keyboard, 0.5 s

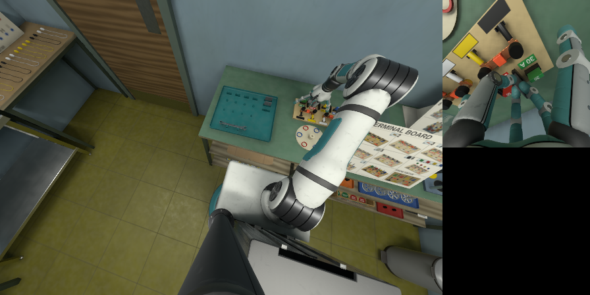R 562 756 594, 5 99 16, 30 -16 94, 8, tips 0 -12 146, 98 -32 141, 8 10 146, -7 9 146, -98 -32 141. Base. Camera 818, 0 93 36, 100 0 0

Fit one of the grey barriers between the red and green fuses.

> a2 f3 s6 x8
